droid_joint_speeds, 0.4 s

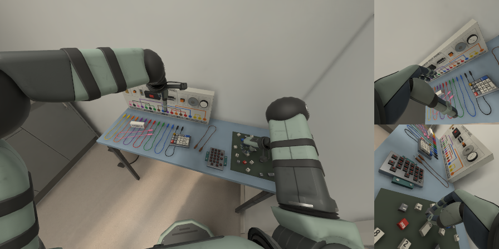R joints 110 14 -49 97 -71 11 -49, 461 -382 68, 0 0 -100, 86 51 0, 5, tips 13 26 104, 13 51 106, 5 37 58, -9 35 51. L joints 147 -1 43 85 44 -24 -3, 571 26 361, 0 0 -100, -100 0 0, 81, tips 13 10 103, 18 -89 104, 3 -89 105, -11 -90 102. Torso joints 771. Base. Camera 134 -12 684, 67 -9 -73, -13 -99 0

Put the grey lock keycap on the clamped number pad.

[-0.01, 0.17, 0.66, -0.71, 0.08, -1.33, -0.93, 1.00, 0.000, 0.000, 0.000, 0.000, 0.000, 0.000, 0.000, 0.000, 0.000, 0.000, 0.000, 0.000, -0.01, 0.00, 0.00, 0.01, 0.00, 0.01, 0.00, 0.00, 0.000, 0.000, 0.000, 0.000, 0.000, 0.000, 0.000, 0.000, 0.000, 0.000, 0.000, 0.000, 0.004, 0.000, 0.000, 0.000]
